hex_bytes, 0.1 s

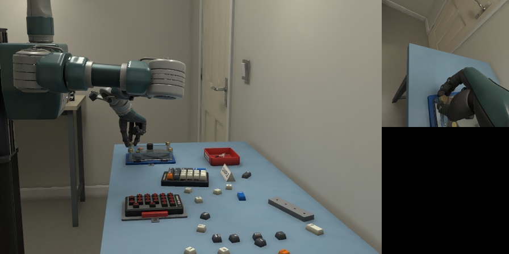R -212 343 1423, 0 100 0, 45 0 89, 14, tips 15 32 124, 25 56 126, 6 66 126, -10 40 66, -21 39 59. Base. Camera 1246, 0 20 98, 100 -1 0

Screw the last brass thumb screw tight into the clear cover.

80F80580880E800A5FFFF8008327F17FF7E87FF8037F17F68007F37E68008007E6800800800
